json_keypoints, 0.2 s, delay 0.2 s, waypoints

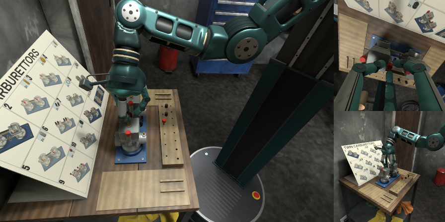R 466 -272 137, 1 0 -100, -78 -63 0, 24, tips 0 -20 152, 18 10 152, -18 10 153. Base. Camera 657 40 520, -52 -46 -72, -72 69 8
{"arm": {"points": [465.7, -272.3, 257.0, 483.4, -258.2, 137.1, 449.2, -286.0, 136.9], "thumb": [0.0, -19.7, 152.3], "index": [18.0, 10.4, 152.5], "middle": [-17.7, 10.2, 152.7]}, "base": [0.0, 0.0, 0.000]}

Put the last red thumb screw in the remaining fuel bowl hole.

{"arm": {"points": [444.2, -265.6, 267.0, 462.0, -251.5, 147.1, 427.8, -279.4, 146.9], "thumb": [0.0, -19.8, 152.4], "index": [18.1, 10.6, 152.4], "middle": [-17.8, 10.4, 152.7]}, "base": [0.2, 0.0, 0.001]}
